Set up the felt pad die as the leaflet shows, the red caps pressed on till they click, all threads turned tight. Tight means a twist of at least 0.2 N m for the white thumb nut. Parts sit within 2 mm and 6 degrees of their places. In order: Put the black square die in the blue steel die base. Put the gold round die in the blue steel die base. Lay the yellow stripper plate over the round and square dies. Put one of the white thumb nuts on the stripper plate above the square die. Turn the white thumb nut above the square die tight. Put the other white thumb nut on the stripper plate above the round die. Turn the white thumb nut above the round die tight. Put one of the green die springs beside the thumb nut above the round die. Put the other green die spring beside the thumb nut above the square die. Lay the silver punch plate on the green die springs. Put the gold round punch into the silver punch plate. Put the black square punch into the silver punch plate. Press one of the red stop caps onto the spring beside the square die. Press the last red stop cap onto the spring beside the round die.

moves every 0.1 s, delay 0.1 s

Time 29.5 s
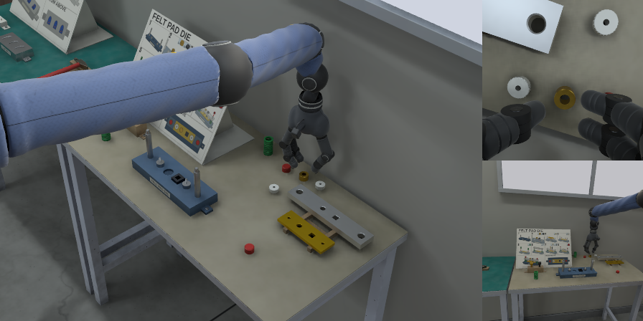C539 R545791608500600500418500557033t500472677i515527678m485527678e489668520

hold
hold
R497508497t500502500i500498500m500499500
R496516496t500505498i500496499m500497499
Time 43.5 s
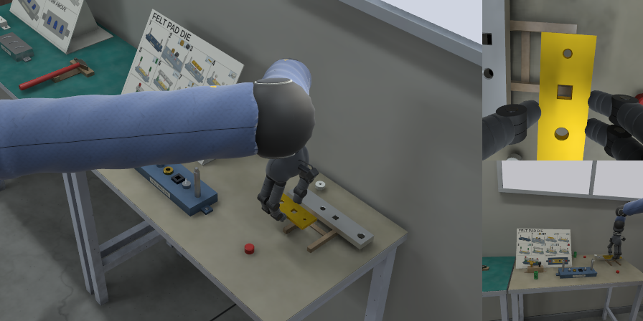C539 R525780561504600503424505436043t500467676i515533678m485533678e510648461

R454478523e497491522
R453479524e496493525
R453481525e496495525
R453482525e494495530
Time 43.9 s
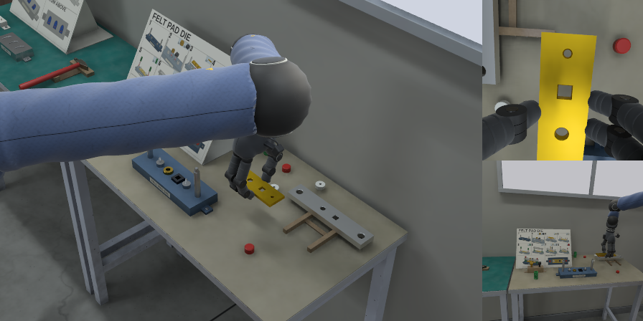C539 R506772572504600503423505436043t500467676i515533678m485533678e509644469

R453482526
R453484527
R454484528
R454486528e489496538
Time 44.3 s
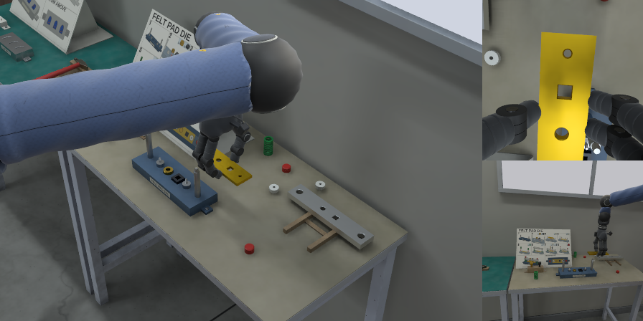C539 R487766583504600503423505436043t500467676i515533678m485533678e506641482

R454487529e487495540
R453492529e486498540
R454500529e485503540
R459513527
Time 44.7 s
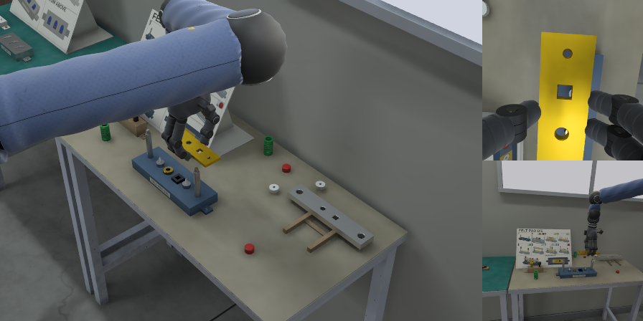C539 R468764596504600503423504436043t500467676i515533678m485533678e500640499

R464525524
R476534516
R486537509500500500500
R494532503e495518512
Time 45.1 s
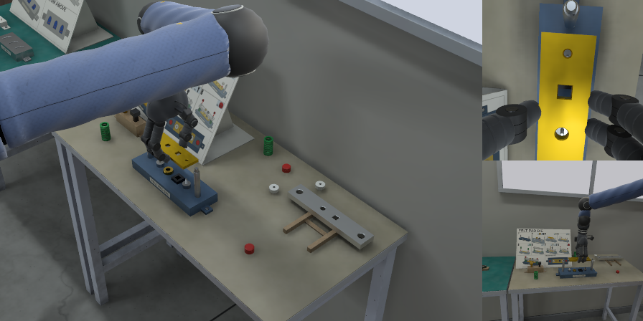C539 R458777603503600502423504436042t500467676i515533678m485533678e495648512

R497523501
R499511500
hold
hold
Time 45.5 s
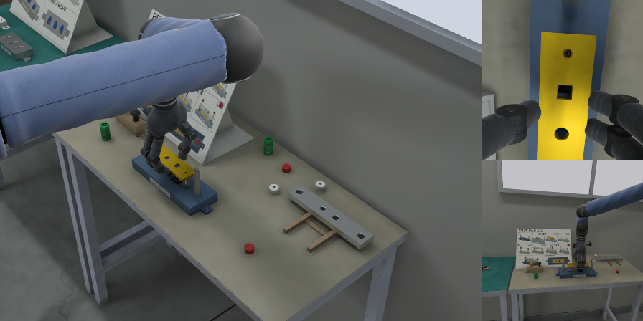C539 R457784604503600502423504436042t500467676i515533678m485533678e494651514

hold
R498498500
R498500500
R498502501
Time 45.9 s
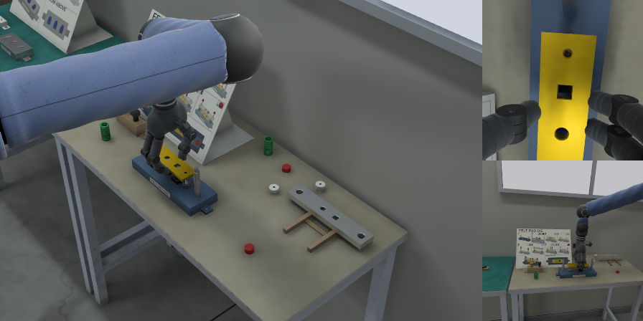C539 R457784604503600502423504436042t500467676i515533678m485533678e494651514

R498503500500500501500
R499503500
R500503499
R499503500
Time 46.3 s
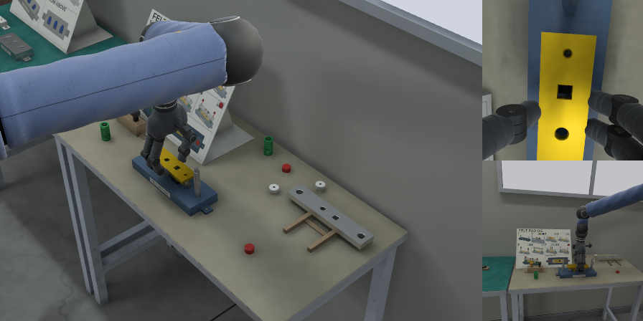C539 R457787604502600502423503436042t500467676i515533678m485533678e494653514

R498503500
R498503500
R499503499
R499503499
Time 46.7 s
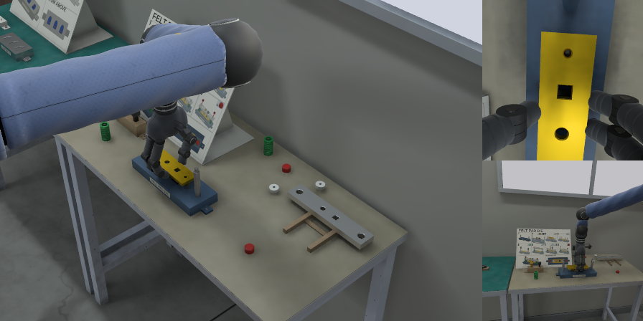C539 R457788604502600502423503436042t500468676i515533678m485533678e494654514

R499505499
R498505500
R498503500
R498502500
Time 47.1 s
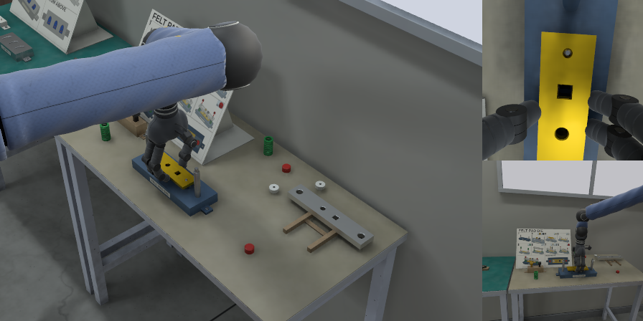C539 R457791604502600502423503436042t500468676i515533678m485533678e494655515

hold
R498499500
hold
hold
R499498500t500515496i500487496
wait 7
Rt500514496i500488497
Rt500507499i500494499m500494499
Rt500499500i500501500m500501500
Rt500498500i500502500m500502500
Rt500497500i500503500m500503500
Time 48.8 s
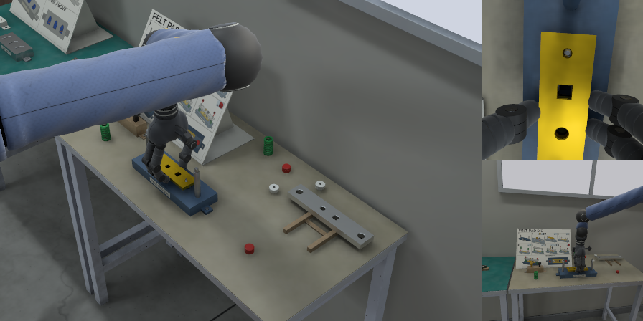C539 R457791604502600502423503436045t500466677i515534678m485534678e494656515

R499499499t500497500i500503500m500503500
Rt500497500i500503500m500503500
Rt500497500i500502500
Rt500497500
Ri500501500m500501500
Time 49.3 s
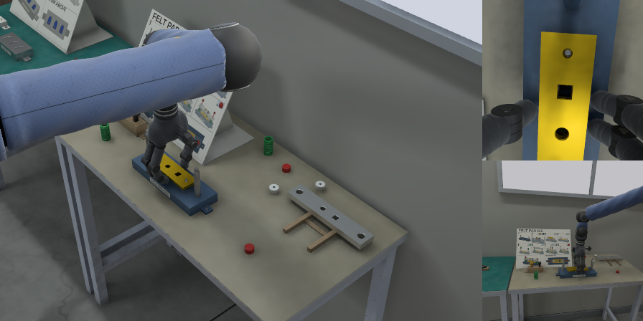C539 R457792604502600502423503436054t500461676i515538678m485538678e494656514

hold
R499496500
R499493499
R498489499
R498485499
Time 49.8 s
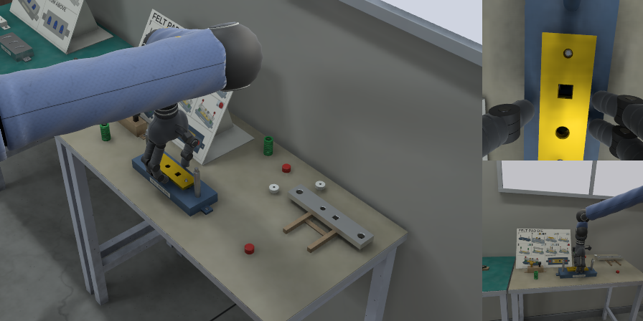C539 R457790604502600502423503436055t500460676i515538678m485538678e494655514

R498487500
R499493500
hold
R499498500
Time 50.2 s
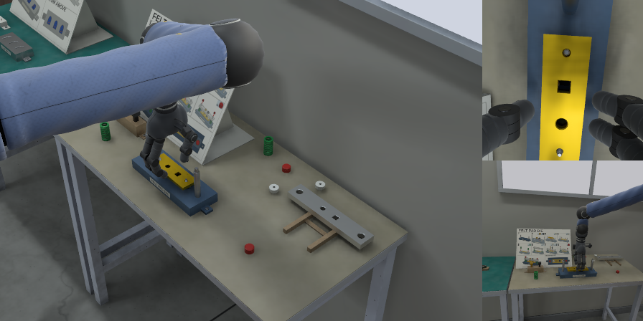C539 R457787604502600502423503436055t500460676i515538678m485538678e494653513

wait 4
R499499500
hold
hold
R499496500t500501500m500499500
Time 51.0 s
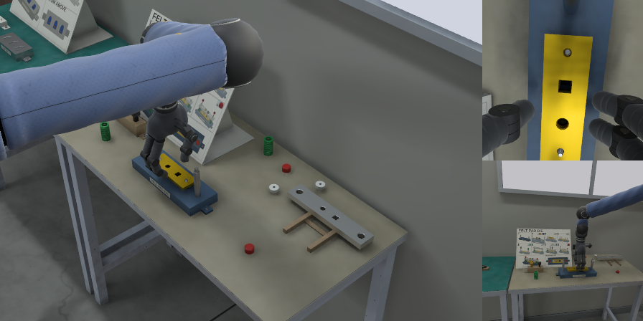C539 R457787604502600502423503436055t500460676i515538678m485538678e494653514

R502484500499498500500t500509500i500491500m500491500
R508471500499497500500t500502500i500499500m500498500
R523469500500496500500t500507499i500494499m500495499
R538477497499495500500t500505500i500495500m500495500e507487486
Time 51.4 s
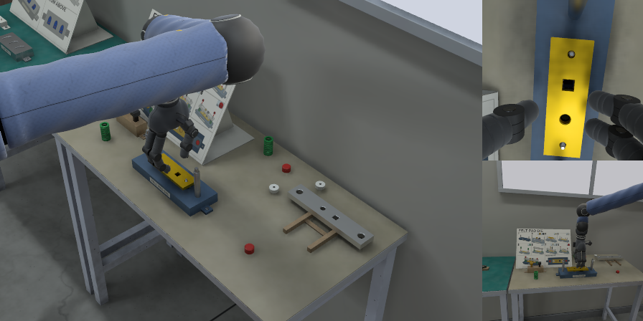C539 R460779605502600502425503434046t500465676i515534678m485534678e496648511

R550490497499494500500t500504500i500496500m500495500e507492486
R553500498499494500500t500503501i500496501m500496501e505497490
R554506496500495500500t500502500i500499500m500499500
R554505494500495500500t500508498i500494499m500494499
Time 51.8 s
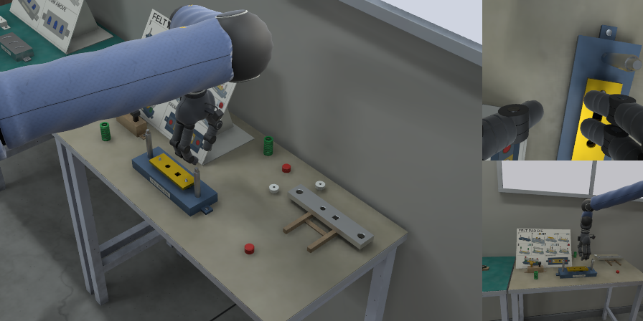C539 R481777603501600501431501427036t500470677i515530678m485529678e498646505

R553506491500494500500t500502500i500499500m500498500
R552505491500494500500t500505499i500496499m500495499
R552506489500495500500t500497501i500500501m500501500e502504495
R551508489500495499500
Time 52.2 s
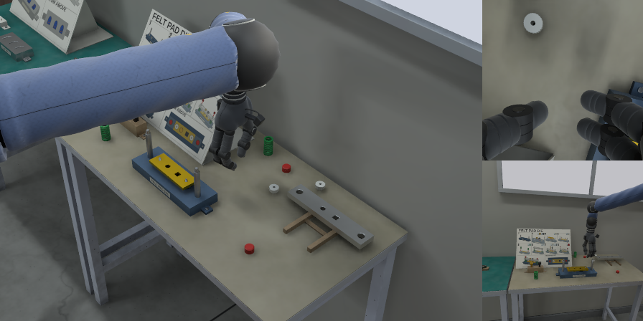C539 R504780600500600500437500422028t500475676i515526677m485525678e500647501

R546512490500495499500
R538516492500496499500
R524519494500498499500
R510518496
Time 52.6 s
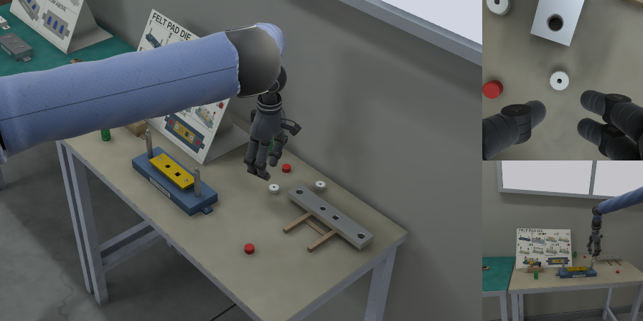C539 R522786596500600500442500418032t500472676i515527678m485526678e500651501

R502511498
R499503499
hold
hold
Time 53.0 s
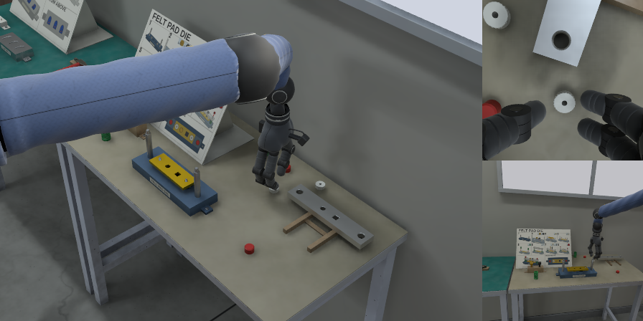C539 R524791596500600500442500418032t500472676i515527678m485526678e500653501

R499508500i500499499
R499519501t500503499i500497499m500498500
R498521500t500502500i500498500
R499516500t500503500i500498500
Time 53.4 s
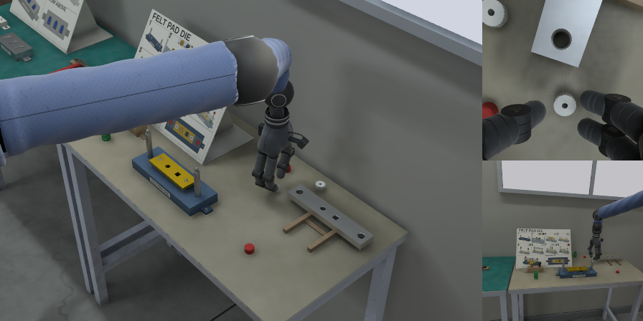C539 R524796596500600500442500418030t500473676i515525678m485526678e499657503

R499507499501500500500t500505499i500496499m500496499
Rt500499500i500501500m500500501
hold
Rt500497501i500502501m500502501
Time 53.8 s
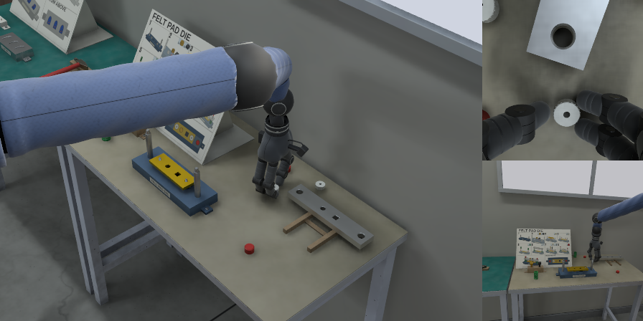C539 R524799596500600500443500418026t500475676i515524677m485524678e499658503

Rt500503501i500497501m500496500
Ri500496500m500495500
Rt500505500i500495500m500495500
Rt500506500i500494500m500495500
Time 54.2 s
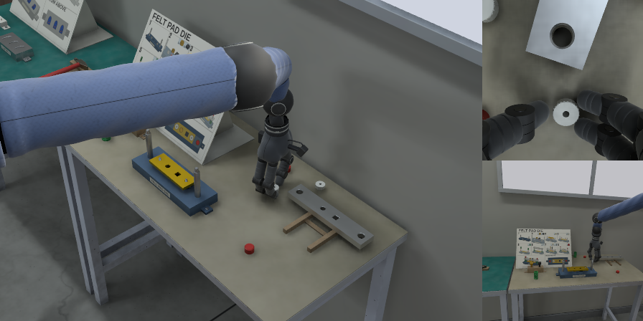C539 R524799596500600500443501418022t500476677i515522678m485521678e499658503

Rt500506500i500495500m500495500
Rt500501500i500498500m500494500
Rt500503499i500497499m500498499
Rt500507497i500495498m500496498
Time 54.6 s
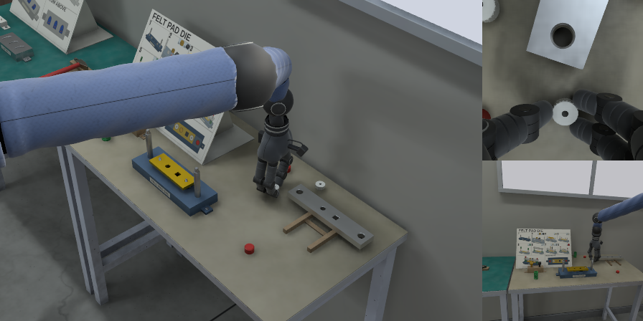C539 R524799596500600501442501418017t500479677i515519679m485518679e499658503

Rt500510496i500493497m500495497
hold
hold
hold
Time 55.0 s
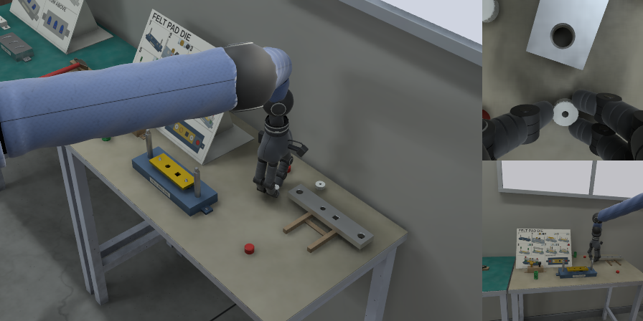C539 R524799596500600501442501418015t500480676i515518678m485517678e499659503

R494484500500499500500m500494498e500493504
R488470501e501483499
R475461505500498500500i500493498
R462464506
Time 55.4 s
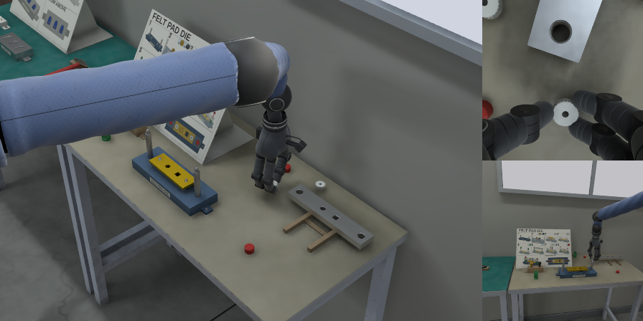C539 R521792596500600501443501418015t500480676i515518678m485517678e500652501

R452468509499497500500
R449473509499497500500
R448476507499497501500
R447476504500497501500e497489506
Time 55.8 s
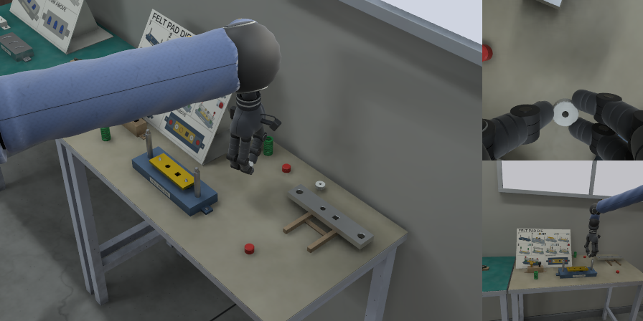C539 R502780600501600501447501415015t500480676i515518678m485517678e500646501

R447477498e498489503
R446480493499498501500e498490503
R447485487499497501500
R450492484
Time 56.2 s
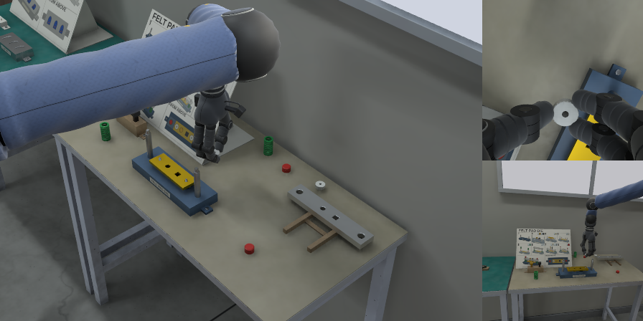C539 R480772599501600501450501414015t500480676i515518678m485517678e500641501

R463512484499498501500
R477529489499498501500
R490533494500498501500
R497525498
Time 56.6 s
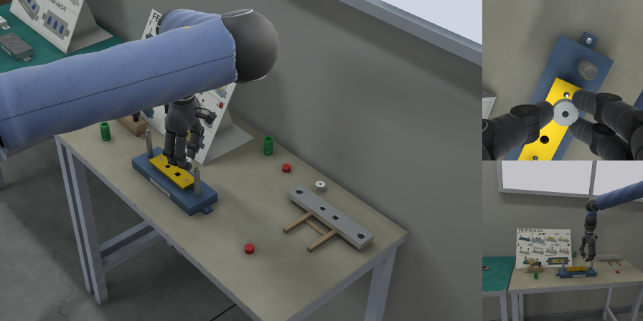C539 R466778593500600500452500412015t500480676i515518678m485517678e500646502

R500513499
hold
hold
hold
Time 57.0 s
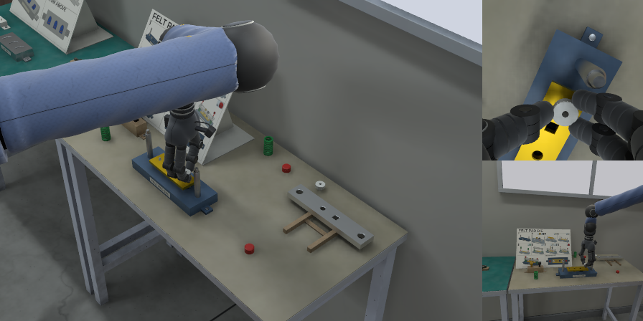C539 R467784593500600500453500412015t500480676i515518678m485517678e500648502

hold
R499501500
R499503500500500499500
R498504499
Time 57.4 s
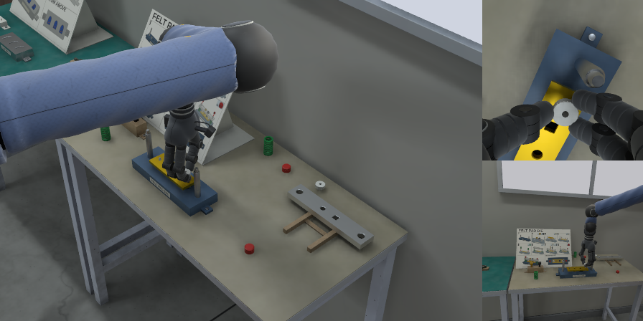C539 R467784593500600501453500412015t500480676i515518678m485517678e499649503

R498504499
R499504499
R499503500e499501503
hold
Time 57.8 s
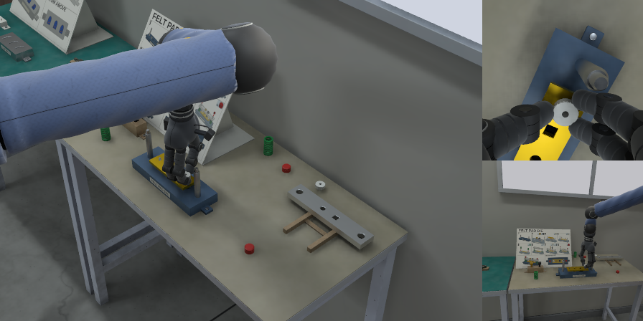C539 R467787593500600501453501412015t500480676i515518678m485517678e499650503

R499498499
hold
hold
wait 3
R498499500500507500500
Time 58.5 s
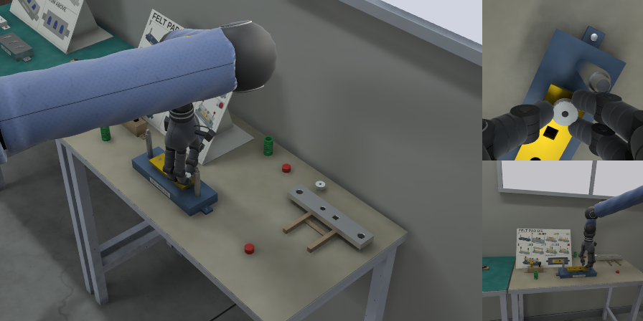C539 R467787593500600501453501412015t500480676i515518678m485517677e499649504

R498499500500514500500
R498499500500517500500
R498499500500517500500
R498499500500518499500
